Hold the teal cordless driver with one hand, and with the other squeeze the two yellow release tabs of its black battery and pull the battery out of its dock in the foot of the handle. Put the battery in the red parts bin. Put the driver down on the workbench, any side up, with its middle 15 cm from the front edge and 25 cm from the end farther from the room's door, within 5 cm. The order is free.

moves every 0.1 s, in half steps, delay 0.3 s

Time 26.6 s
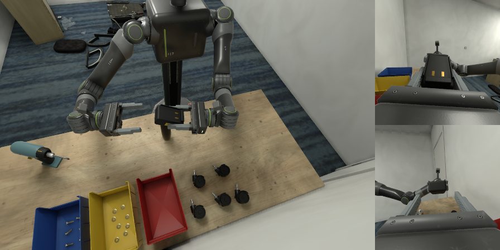C560 R470626328599486504504500400086e393667389 L490627329400497495495500600063e552656400

R541490507
R527494507
R515496506
R507498505
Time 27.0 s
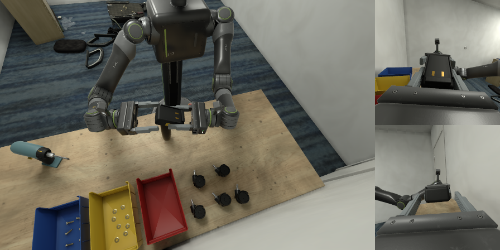C560 R485624329599486504504500400086e405671383 L490627329400497495495500600063e552656400

R502498504
hold
R502498504500500500460
R502498504500500500460
R501498504500500500460
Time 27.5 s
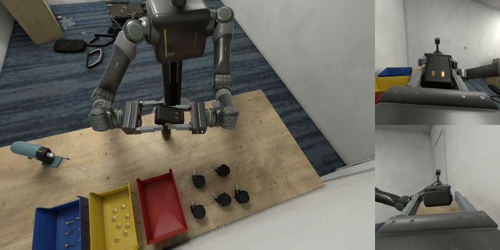C560 R487624329599486504504500400086e406671382 L490627329400497495495500600063e552656400

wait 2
R502498504500500500460
R502498504500500500460
R502498504498500500490
R502498504498500500490
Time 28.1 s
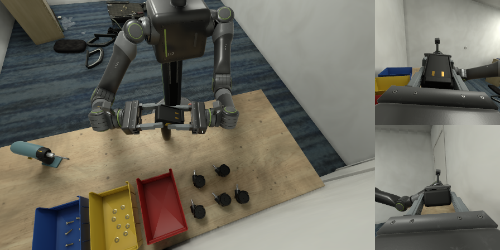C560 R486624329599486504504500400062e406671382 L490627329400497495495500600063e552656400

R501498504500500500490
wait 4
L501498506500500500523
hold
hold
R502496504
hold
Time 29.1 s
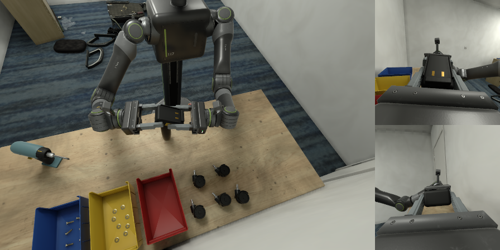C560 R486624329599486504504500400062e406672382 L490627329400497495495500600063e552656400

hold
L507498505
L517498506
L531500506
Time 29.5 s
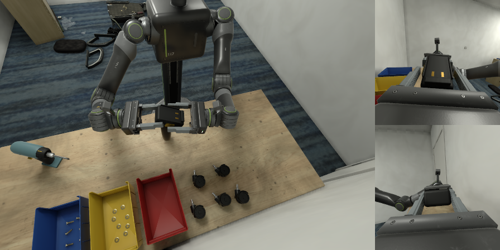C560 R486624329599486504504500400062e406671382 L490627329400497495495500600086e552656400

L547500506
L557500507
L558500509
R499498496501500504500 L547500508
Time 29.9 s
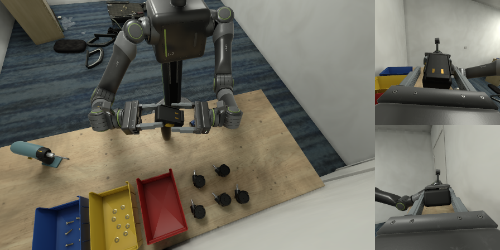C560 R486624329599486504504500400062e406671382 L496627329400497495495500600086e556657400

R494498483502500512500 L533498506
R487504459503504524500 L521498505
R481512430507510537500
R480526410508516545500
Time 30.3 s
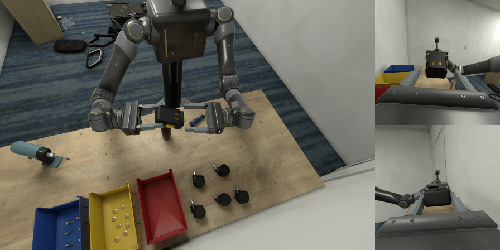C560 R486624327599491504504501400062e407669381 L507628330400497495495500600086e563657401

R483540401508520549500
R489558403508524549500
R497570412508528549500
R502582421508528549500
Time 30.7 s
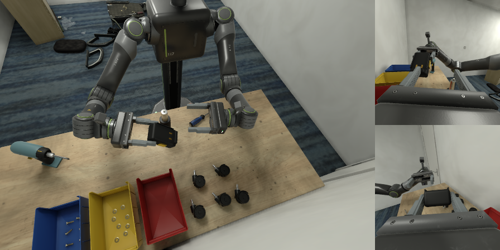C560 R481630307597524494492507401062e414656371 L507628330400497495495500600086e563657401

R503588429508528549500
R506594439510526549500
R510598450510522549500
R516602466510518545500
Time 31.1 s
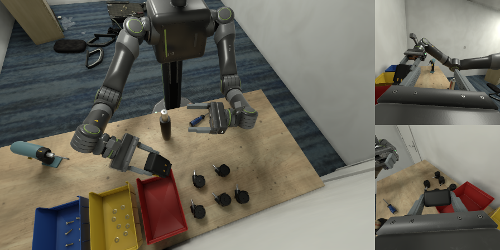C560 R481646290581555481472507404062e423651366 L508628330400497495495500600086e563658401

R520606481509512537500
R519598493506506528500
R512584500502502516500
R507564505
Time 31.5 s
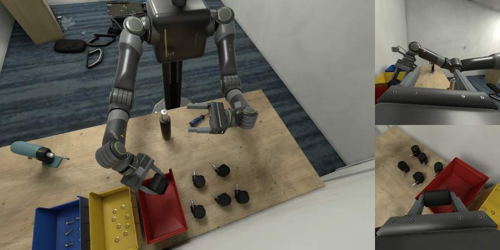C560 R483669279554581476456503410062e439647362 L508628330400497495495500600086e563658401

R501546508
R501532508
R501522508
R501514508
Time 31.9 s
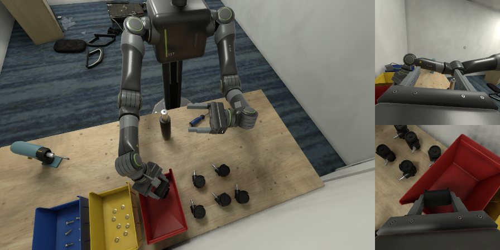C560 R485688278545586477455500411062e447650363 L507628330400497495495500600086e563658401

R501508508
R501506508
hold
R501506508502500502500
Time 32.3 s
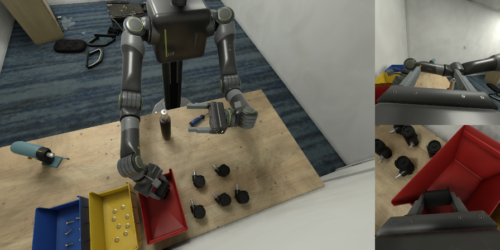C560 R485691278545586476455499411062e447651363 L508628330400497495495500600086e563658401

hold
hold
R501498506500500500500
hold
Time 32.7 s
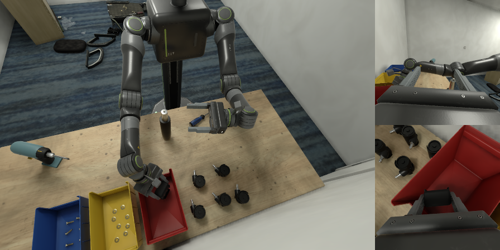C560 R485691278545586476455499411062e447651363 L508628330400497495495500600086e563657401

hold
hold
R501498506500500500518
hold
hold
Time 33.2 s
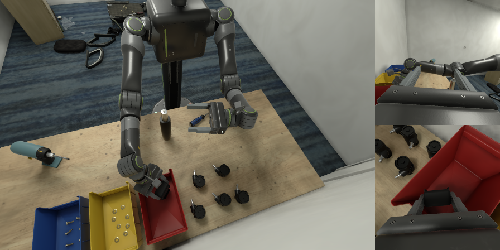C560 R485691278545586476455499411062e447651363 L508628330400497495495500600086e563657401

hold
R501496508
R501492510
R499486510
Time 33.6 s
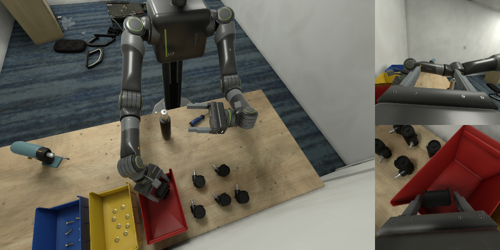C560 R485692278545586477455499411080e447651363 L508628330400497495495500600086e563657401

R499468508502502502500
R501450506
R503434506500500500500
R501432508
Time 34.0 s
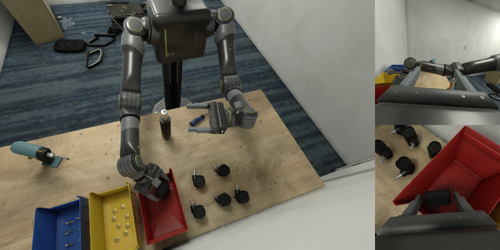C560 R485690278545586477455500411080e447652363 L507628330400497495495500600086e563657401

R501430508
R501430506
R501426506
R501426506
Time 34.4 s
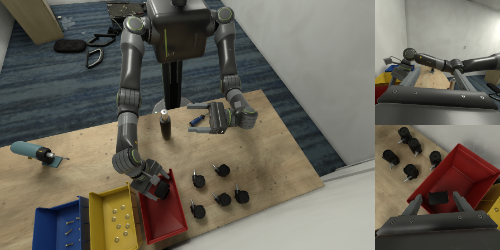C560 R485674278544587477454500411080e447644361 L507628330400497495495500600086e563657401

R501426506
R501428508
R501442508
R501460506
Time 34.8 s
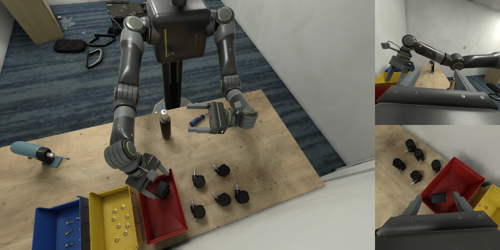C560 R485658278545587477454500411080e448634360 L508628330400497495495500600086e563657401

R501478506
R501490506
hold
R501498508
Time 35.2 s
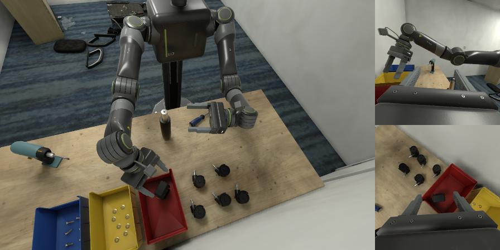C560 R485649278545587477454500411080e449627359 L508628330400497495495500600086e563657401

hold
hold
hold
hold
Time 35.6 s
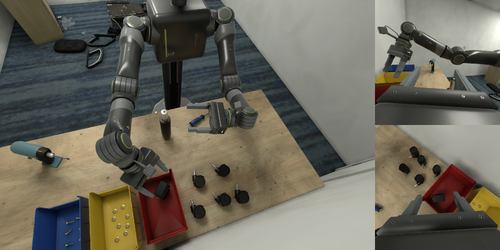C560 R485649278544587477454500411080e449626359 L507628330400497495495500600086e563657401

hold
hold
hold
hold
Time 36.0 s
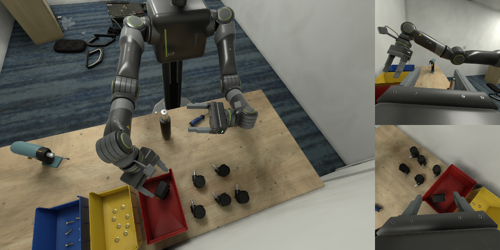C560 R485649278544587477454500411080e449626359 L507628330400497495495500600086e563657401

hold
hold
hold
hold
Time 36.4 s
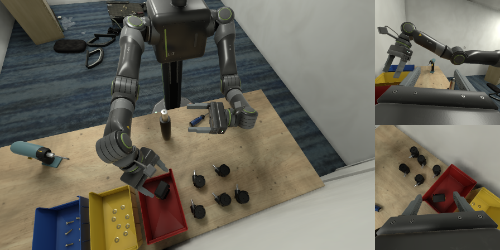C560 R485649278544587477454500411080e449626359 L507628330400497495495500600086e563657401

done
